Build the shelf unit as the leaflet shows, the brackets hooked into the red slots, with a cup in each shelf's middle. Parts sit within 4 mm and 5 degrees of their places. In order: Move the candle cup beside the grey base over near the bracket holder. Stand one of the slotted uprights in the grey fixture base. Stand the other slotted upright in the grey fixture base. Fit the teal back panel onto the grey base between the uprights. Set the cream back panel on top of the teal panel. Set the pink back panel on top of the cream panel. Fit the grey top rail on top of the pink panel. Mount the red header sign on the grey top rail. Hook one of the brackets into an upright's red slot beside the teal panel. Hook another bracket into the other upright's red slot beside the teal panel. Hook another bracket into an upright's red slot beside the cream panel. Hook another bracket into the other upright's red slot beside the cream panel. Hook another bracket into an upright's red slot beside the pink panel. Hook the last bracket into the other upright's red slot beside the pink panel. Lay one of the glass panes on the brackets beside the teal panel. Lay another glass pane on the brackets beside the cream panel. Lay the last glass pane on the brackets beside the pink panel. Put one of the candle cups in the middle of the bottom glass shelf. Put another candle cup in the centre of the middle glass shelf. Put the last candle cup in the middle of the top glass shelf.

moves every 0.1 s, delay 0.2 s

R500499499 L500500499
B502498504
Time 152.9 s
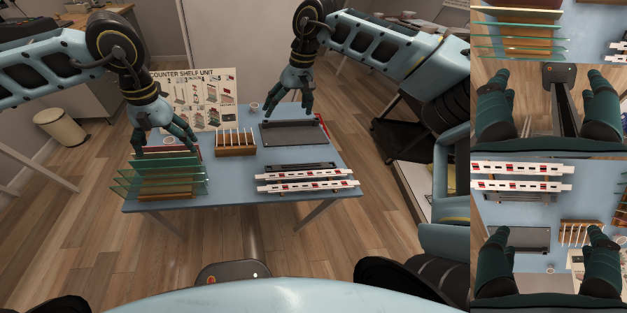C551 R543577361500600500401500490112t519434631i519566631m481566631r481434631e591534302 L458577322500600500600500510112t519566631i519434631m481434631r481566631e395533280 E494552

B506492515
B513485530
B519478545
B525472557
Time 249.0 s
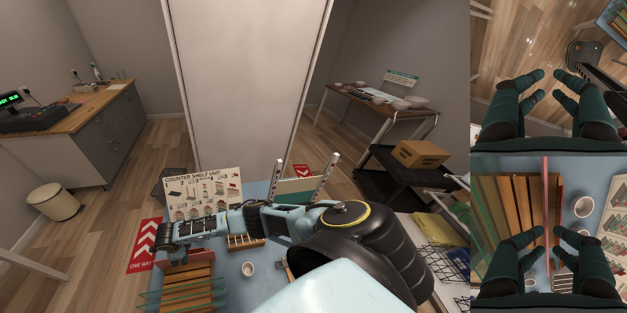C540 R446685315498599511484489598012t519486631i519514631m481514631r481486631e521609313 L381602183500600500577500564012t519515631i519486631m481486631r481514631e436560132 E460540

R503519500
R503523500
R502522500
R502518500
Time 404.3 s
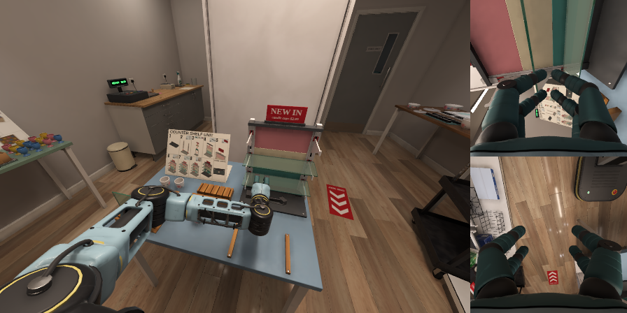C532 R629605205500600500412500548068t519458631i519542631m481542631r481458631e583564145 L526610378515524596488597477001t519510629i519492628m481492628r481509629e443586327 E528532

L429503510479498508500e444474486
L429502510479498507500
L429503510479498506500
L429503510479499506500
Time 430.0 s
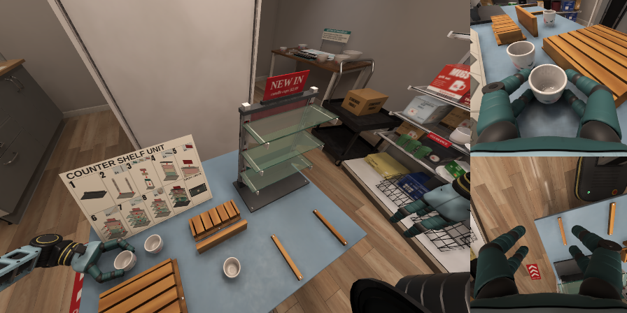C544 R616600296500600500402500480068t519458631i519542631m481542631r481458631e620560220 L410654287592539495494500400046t519530631i519468631m481469631r481531631e379580238 E488544

Lt500497499i500504499m500504499r500497499
Lt500492499i500513498m500513497r500489497
Lt500487497i500520495m500521495r500482494
Lt500487497i500521495m500522494r500480494
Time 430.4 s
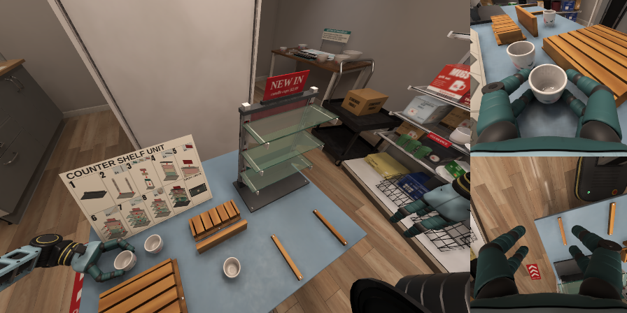C544 R616600296500600500402500480068t519458631i519542631m481542631r481458631e620560220 L410654287592539495494500400048t519532631i519467631m481469631r481527631e379580238 E488544

L500499499r500480494
L500494500m500520494
L500488500
L500478500
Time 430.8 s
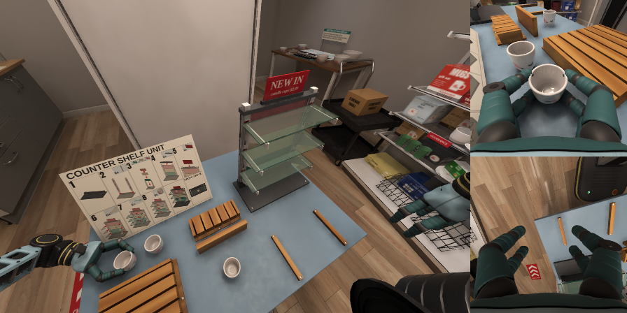C544 R616600296500600500402500480068t519458631i519542631m481542631r481458631e620560220 L410654287592539495494500400043t519529630i519470631m481472631r481526631e379580238 E488544

L501469500
L504460505500498500500
L507453511501497500500
L510450516500496499500
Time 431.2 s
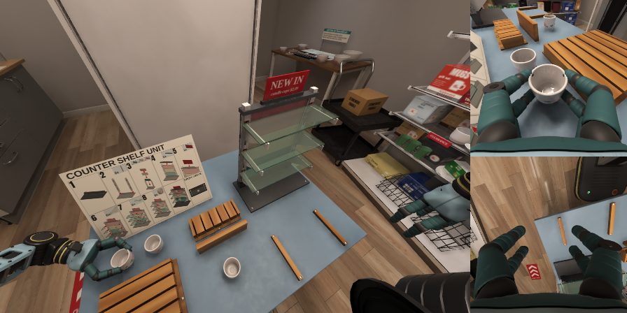C544 R616600296500600500402500480068t519458631i519542631m481542631r481458631e620560220 L411648288592540495494500400043t519529630i519470631m481472631r481526631e377576235 E488544

L511449519500495499500
L509455514500495499500
L505462507
L502476501500497499500
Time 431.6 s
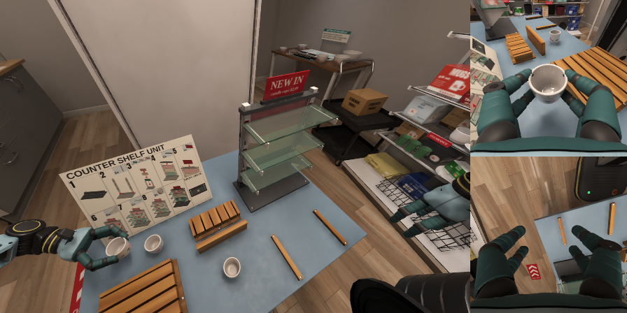C544 R616600296500600500402500480068t519458631i519542631m481542631r481458631e620560220 L413632292592540499499500400043t519529630i519470631m481472631r481526631e375569230 E488544

L500487499
hold
hold
hold
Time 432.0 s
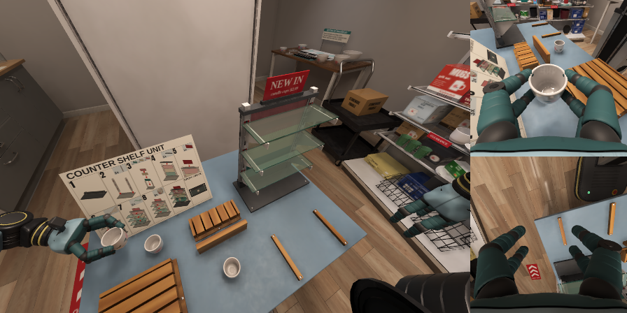C544 R616601296500600500402500480068t519458631i519542631m481542631r481458631e620560221 L415623294592540502502500400043t519529630i519470631m481472631r481526631e374565227 E488544

hold
B500498500
B499492500
B497484500
B496475500
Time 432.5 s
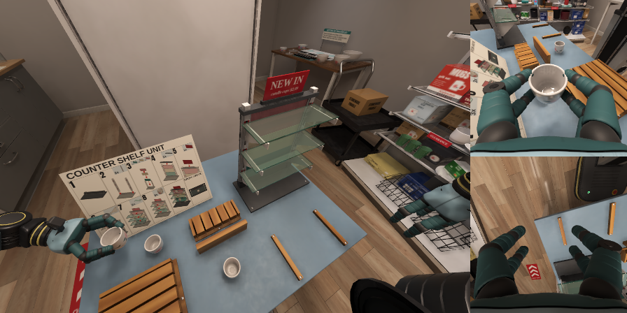C544 R616600296500600500402500480068t519458631i519542631m481542631r481458631e620560220 L415623294592539502503500400043t519529630i519470631m481472631r481526631e374565226 E488544

B495466501
B494458501
B493451501
B492445500
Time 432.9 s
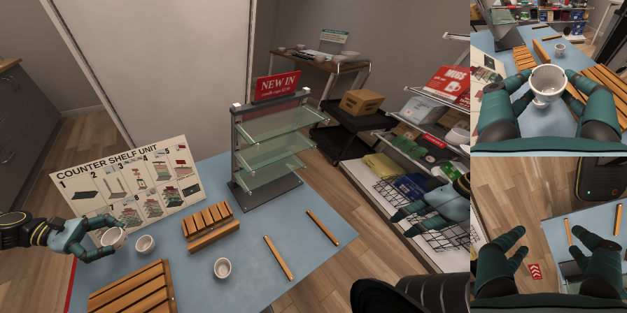C544 R617600296500600500402500480068t519458631i519542631m481542631r481458631e621560221 L415623294592539502503500400043t519529630i519470631m481472631r481526631e375565227 E488544

B491440500
B490436501
B490433501
B490431501
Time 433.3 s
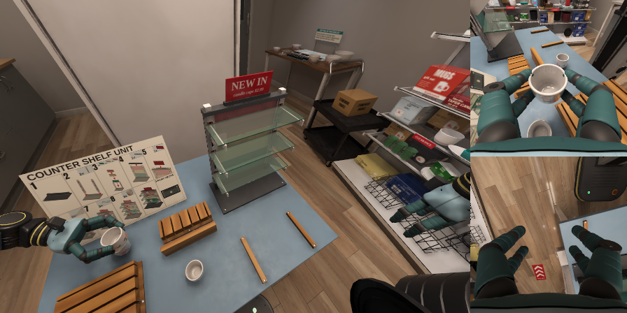C544 R616600296500600500402500480068t519458631i519542631m481542631r481458631e620560220 L415623294592539502503500400043t519529630i519470631m481472631r481526631e375565226 E488544

B490430500
B489431501
B489432501
B490434501
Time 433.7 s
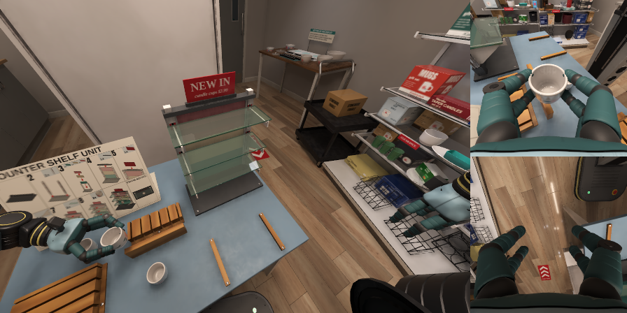C544 R616600296500600500402500480068t519458631i519542631m481542631r481458631e620560220 L414623294592539502503500400043t519529630i519470631m481472631r481526631e374565226 E488544

B491438500
L500500500 B492443501
B492448501
B493455501
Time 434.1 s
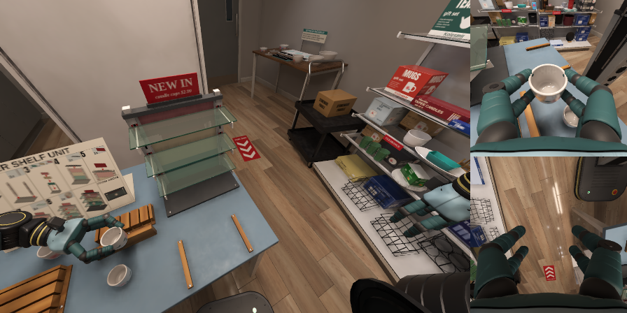C544 R616601296500600500402500480068t519458631i519542631m481542631r481458631e619560221 L414622294592539502503500400043t519529630i519470631m481472631r481526631e373565227 E488544

B494462500
B496470500
B497478500
B498487500
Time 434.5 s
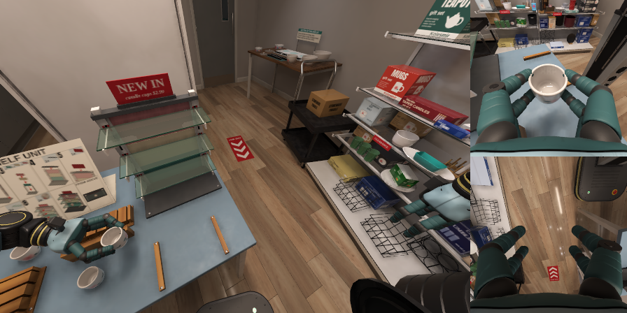C544 R616601296500600500402500480068t519458631i519542631m481542631r481458631e619560220 L414622294592539502503500400043t519529630i519470631m481472631r481526631e373565226 E488544

hold
hold
hold
hold
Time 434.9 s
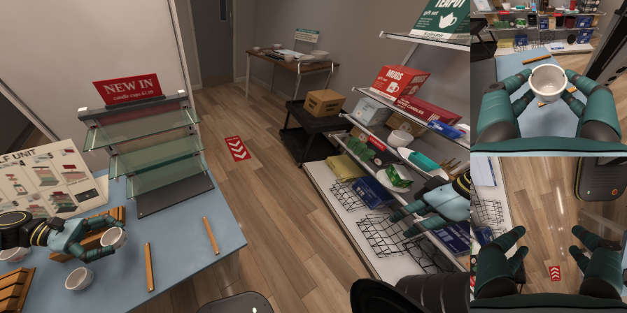C544 R615601296500600500402500480068t519458631i519542631m481542631r481458631e619560220 L414622294592539502503500400043t519529630i519470631m481472631r481526631e373565226 E488544

hold
hold
E512497
E539490
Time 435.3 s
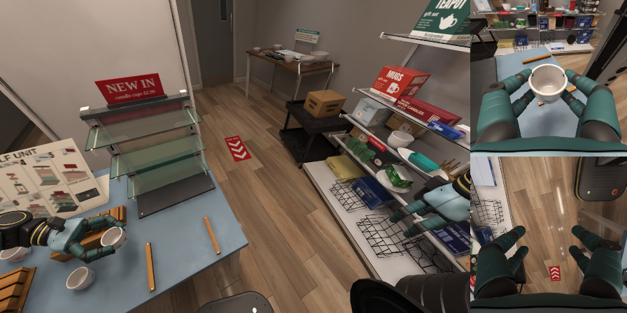C544 R616600296500600500402500480068t519458631i519542631m481542631r481458631e620560220 L415623294592539502503500400043t519529630i519470631m481472631r481526631e374565226 E488544

E572482
E598475
E605474
E590477
